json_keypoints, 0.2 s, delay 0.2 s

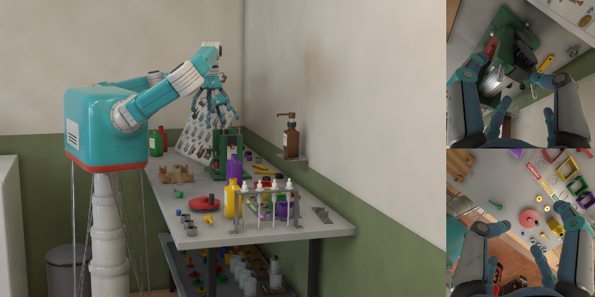R 310 -351 347, -1 -1 -100, -27 -96 1, 46, tips 0 -28 123, 66 0 123, 0 31 124, -66 0 123. L 564 27 224, 18 -25 -95, 32 93 -18, 44, tips 0 28 122, 66 0 123, 0 -30 123, -66 0 123. Base. Camera -662 -2252 646, 46 86 -21, 88 -47 0
{"right": {"points": [311.6, -349.9, 467.1, 319.4, -318.7, 346.9, 301.5, -382.4, 347.4], "thumb": [0.0, -28.2, 123.3], "index": [66.2, 0.0, 123.2], "middle": [0.0, 31.4, 123.6], "ring": [-65.6, 0.0, 123.2]}, "left": {"points": [542.1, 56.9, 338.4, 574.6, 56.7, 218.5, 553.9, -2.9, 230.2], "thumb": [0.0, 28.0, 122.4], "index": [65.9, 0.0, 123.0], "middle": [0.0, -29.5, 123.4], "ring": [-66.4, 0.0, 123.2]}, "base": [0.0, 0.0, 0.000]}

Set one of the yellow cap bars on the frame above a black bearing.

{"right": {"points": [311.3, -350.1, 467.1, 319.2, -318.9, 346.9, 301.3, -382.5, 347.4], "thumb": [0.0, -27.5, 123.0], "index": [65.8, 0.0, 123.1], "middle": [0.0, 31.5, 123.7], "ring": [-65.9, 0.0, 123.1]}, "left": {"points": [539.9, 59.9, 345.2, 572.5, 60.1, 225.3, 551.7, -0.2, 237.1], "thumb": [0.0, 29.3, 122.9], "index": [65.9, 0.0, 122.8], "middle": [0.0, -29.2, 124.2], "ring": [-66.3, 0.0, 123.3]}, "base": [-0.1, 0.0, 0.000]}
